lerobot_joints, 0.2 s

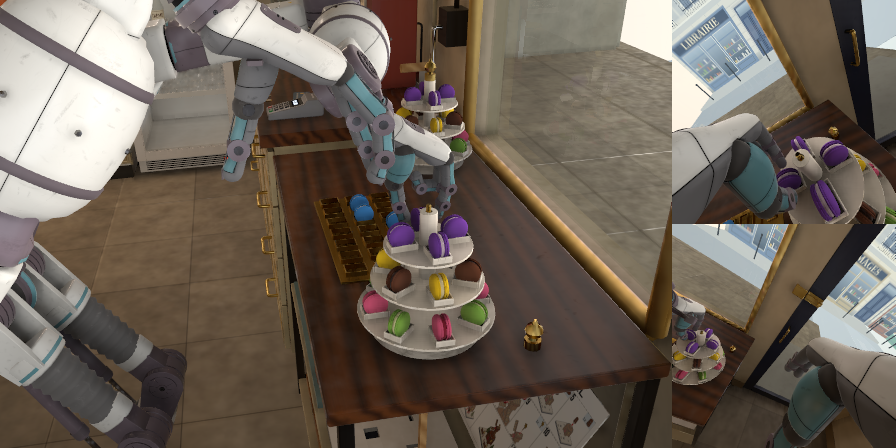R joints 56 80 23 114 87 -107 20, 503 -547 1302, -1 0 -100, 100 1 -1, 119, tips 21 -14 152, 30 130 154, 6 130 155. L joints 126 8 -91 102 62 -98 104, 675 -199 1063, 0 0 -100, -98 -21 0, 20, tips 21 -30 153, 23 -86 155, 9 -53 90. Torso joints 426. Base. Camera 532 -1166 1563, 0 88 -47, 100 -2 -4
{"right_j1.pos": 56.2, "right_j2.pos": 79.7, "right_j3.pos": 23.0, "right_j4.pos": 113.9, "right_j5.pos": 86.6, "right_j6.pos": -107.0, "right_j7.pos": 20.3, "right_grip.pos": 100, "right_thumb_x.pos": 21.3, "right_thumb_y.pos": -13.6, "right_thumb_z.pos": 151.9, "right_index_x.pos": 29.9, "right_index_y.pos": 129.6, "right_index_z.pos": 153.6, "right_middle_x.pos": 5.8, "right_middle_y.pos": 130.3, "right_middle_z.pos": 154.5, "left_j1.pos": 126.1, "left_j2.pos": 7.7, "left_j3.pos": -91.2, "left_j4.pos": 101.6, "left_j5.pos": 61.8, "left_j6.pos": -98.1, "left_j7.pos": 103.8, "left_grip.pos": 17, "left_thumb_x.pos": 21.3, "left_thumb_y.pos": -29.8, "left_thumb_z.pos": 153.5, "left_index_x.pos": 22.6, "left_index_y.pos": -86.3, "left_index_z.pos": 155.3, "left_middle_x.pos": 8.5, "left_middle_y.pos": -53.5, "left_middle_z.pos": 90.3, "t1.pos": 426.3, "forward.pos": 0.0, "left.pos": 0.0, "turn_left.pos": 0.0}

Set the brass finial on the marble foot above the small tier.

{"right_j1.pos": 56.2, "right_j2.pos": 79.6, "right_j3.pos": 23.1, "right_j4.pos": 114.0, "right_j5.pos": 86.6, "right_j6.pos": -107.1, "right_j7.pos": 20.3, "right_grip.pos": 100, "right_thumb_x.pos": 21.2, "right_thumb_y.pos": -13.5, "right_thumb_z.pos": 151.9, "right_index_x.pos": 30.0, "right_index_y.pos": 129.5, "right_index_z.pos": 153.6, "right_middle_x.pos": 5.7, "right_middle_y.pos": 130.2, "right_middle_z.pos": 154.5, "left_j1.pos": 126.9, "left_j2.pos": 7.7, "left_j3.pos": -90.3, "left_j4.pos": 101.4, "left_j5.pos": 62.6, "left_j6.pos": -98.8, "left_j7.pos": 103.3, "left_grip.pos": 17, "left_thumb_x.pos": 21.3, "left_thumb_y.pos": -29.9, "left_thumb_z.pos": 153.5, "left_index_x.pos": 22.6, "left_index_y.pos": -86.2, "left_index_z.pos": 155.3, "left_middle_x.pos": 8.1, "left_middle_y.pos": -54.3, "left_middle_z.pos": 92.0, "t1.pos": 426.3, "forward.pos": 0.0, "left.pos": 0.0, "turn_left.pos": 0.0}
